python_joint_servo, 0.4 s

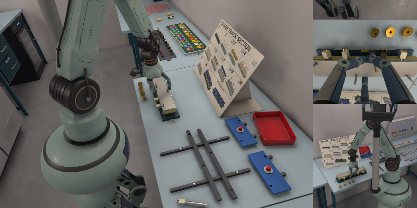R joints -40 22 131 -8 24 -14, 268 234 62, -1 0 -100, 49 87 -1, 35, tips 0 -5 145, 5 3 145, -57 32 148. Torso joints 308. Base. Camera 179 -620 677, 7 77 -63, 97 -20 -13
arm.servo_j([-0.695, 0.380, 2.288, -0.132, 0.414, -0.240])
arm.gripper.move(0.035)
arm.move_thumb(0.000, -0.005, 0.145)
arm.move_index(0.005, 0.003, 0.145)
arm.move_middle(-0.057, 0.032, 0.148)
torso.move(0.308)
base.move(0.000, 0.000, 0.000)

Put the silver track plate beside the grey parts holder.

arm.servo_j([-0.698, 0.366, 2.292, -0.139, 0.418, -0.232])
arm.gripper.move(0.020)
arm.move_thumb(0.000, 0.016, 0.131)
arm.move_index(-0.023, -0.013, 0.121)
arm.move_middle(-0.021, 0.012, 0.145)
